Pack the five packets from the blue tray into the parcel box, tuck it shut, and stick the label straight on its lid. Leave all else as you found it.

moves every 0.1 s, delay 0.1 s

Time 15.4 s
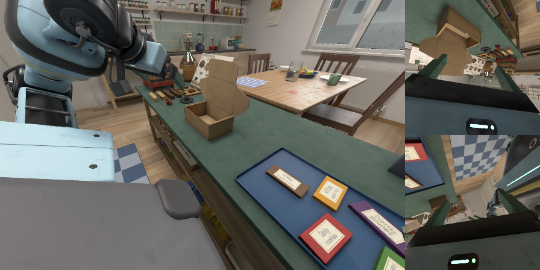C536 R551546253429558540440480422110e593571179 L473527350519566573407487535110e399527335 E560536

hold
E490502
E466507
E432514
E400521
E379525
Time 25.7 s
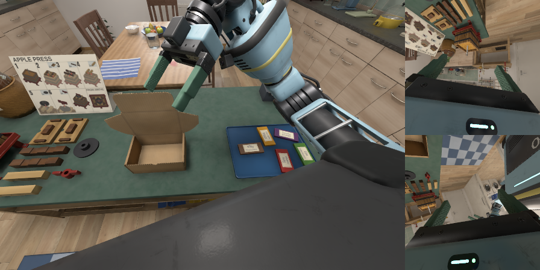C554 R480542302446555437563477426110e566563320 L368525244435568534446489417110e376514159 E481554

R511510515484509503497 L490522523501508489500e489519508
R512511514484509502500 L491523522501508489500e490518508
R513510513484509502500 L492524521502508489500
R513511513484510502500 L493525522502509490500
R513510514484510502500 L494525522503509490496
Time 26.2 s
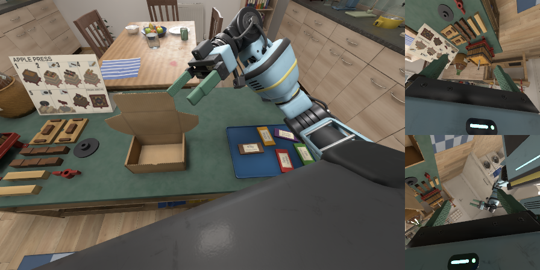C554 R487549310432531434552456426107e578576314 L363538256457579543433504426107e372523163 E481554

R514511514484510502500 L496526522504508489500
R514511513485510502497 L497525521504508490500
R514510512485510502500 L499526521505508490500
R514510512485510502500 L500526521505508490496
R514510512485511502500 L501525521506507490500
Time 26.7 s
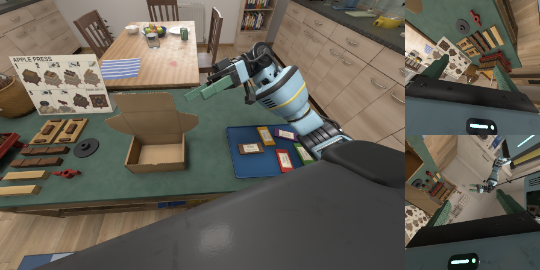C554 R495554318419510442540437434104e590585305 L361552268481582554425523438103e370526164 E481554

R514511512485511502500 L502525521507507490500
R514510511485511501500 L504524520507506491500
R514510511485511501496 L505523519508506491496
R514510511485511502500 L507521519509506491500
R514509510485511502500 L507519519510504491497
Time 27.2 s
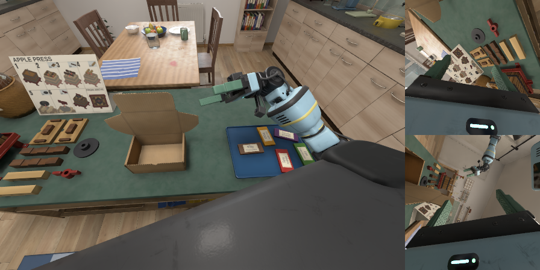C554 R503560324408493461529420447100e602592293 L363566280504576565424545453095e368530167 E481554

R513508510485511501500 L508516518510503491500
R513508509485511501500 L508514517510502491500
R512508509485511501500 L508512517510501491500
R511507508485511501496 L508510516511499491495
R511507508485511501500 L507508516511498491500
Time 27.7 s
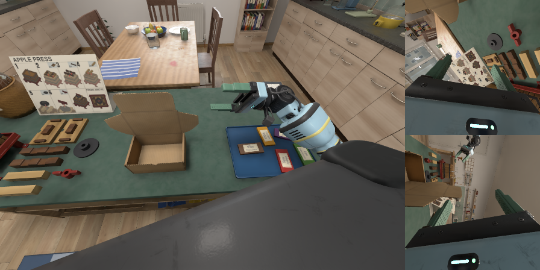C554 R510565330403483485521408467100e612594282 L367574290519560578432565467092e366534171 E481554

R511506508486511501495 L507505515510498492500
R510506508485511501500 L506502514510496492500
R509506507485511502500 L504501513510494491495
R509506507485511502500 L503500513509493491500
R509506507485511502497 L502499512507492492497
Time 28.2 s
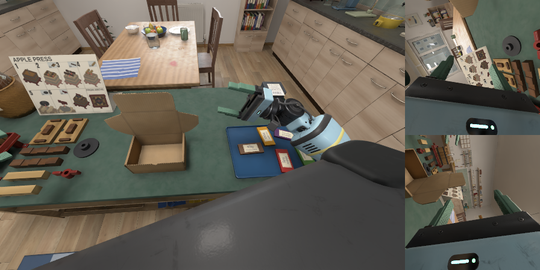C554 R516568334403480511519402491094e620593272 L370577298521540589446581477082e365538174 E481554

R508506507485511502500 L502499511506492492500
R508506507485511502500 L501499510506491492497
R509506507485511502500 L500498510505490491500
R509507507485511502497 L500498509504490491500
R509507507485511502500 L500500508502490491500
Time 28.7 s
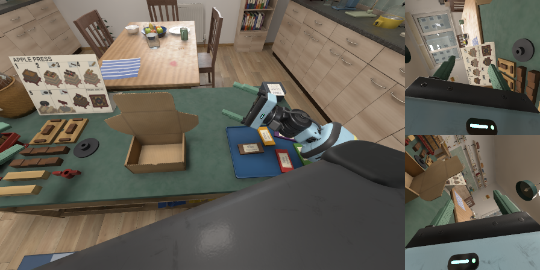C554 R521572338408484537523404515091e627588266 L370576304510526596463591479076e364541177 E481554

R509508507485511502500 L500501507500490492494
R510509507485511503500 L501502507498490492500
R510510508486511503496 L502504506497491491497
R511510508486511502500 L503505505497491491500
R512511507485511502500 L505505505496491491497
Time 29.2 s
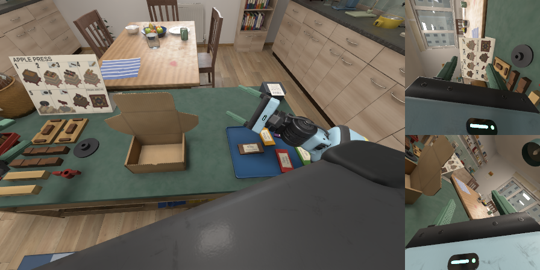C554 R526577342419494558533413536084e633581264 L370578307496527596483595473067e363544180 E481554

R513513508485511502500 L507505505494492491500
R513514508485511502497 L509506505493493492497
R514515508485511502500 L512507504491494492500
R515515507485511502500 L514507504490496492496e499509514
R516516507485512502500 L516506504490497492500
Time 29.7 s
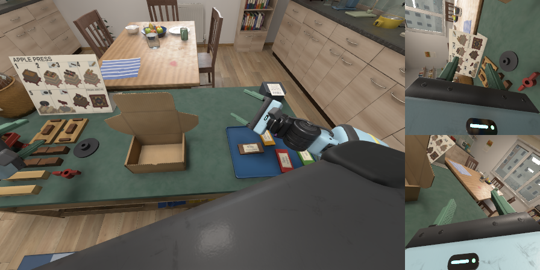C554 R534584346433510574545427551081e636573266 L375581310488540591503592460061e362547186 E481554

R516517507486512502500 L518507504489498492497
R517518506486511502500 L519504505488500493500
R518519506485511501496 L520503505488501494496
R518519506485512501500 L520501506488501494500
R519519506486512501500 L521500507488502494496
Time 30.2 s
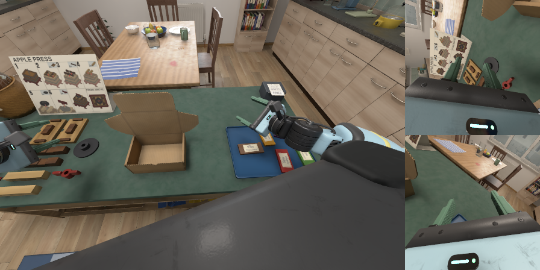C554 R543594350450530581560444558077e637569268 L385584312493560580516580442050e362551196 E481554

R520520505486512501500 L520497509488504494500
R520520504485512501500 L519494511488505495496
R520520504485512502500 L518492513488505495500
R520520503486512502496 L517492515488505495497
R520519503486512501500 L516491517488505495500
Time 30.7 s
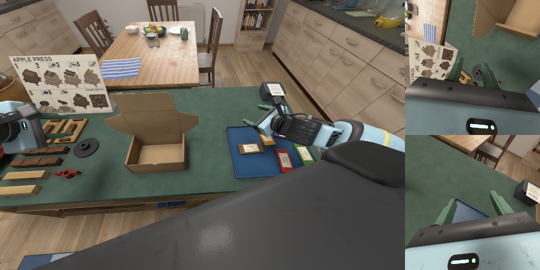C554 R554605352467552579574462555077e637567270 L396582317505577564519562424042e363553213 E481554

R520518502486512501500 L514491518488506495496
R520518501486512502500 L512492519489506495500
R520518501486512502500 L511493520489505495497
R520517500485512501500 L510497519488504495500
R520516499485512502497 L509501517488504496500
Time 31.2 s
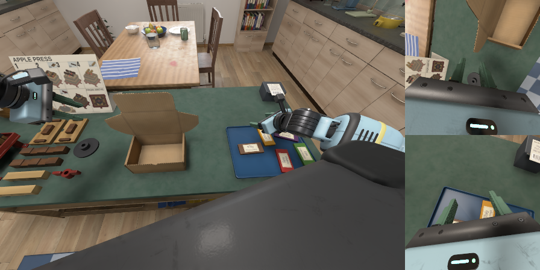C554 R565615353483571568587478544073e637567271 L403577327519588543515541410032e370551234 E481554

R519515499486512502500 L509504515488504496500
R519513499486512502500 L510505512487503496496
R518512498486512503500 L510508510487503496500
R518511498486513503500 L511510508488503496500
R517510498486512503500 L511511505488503497500
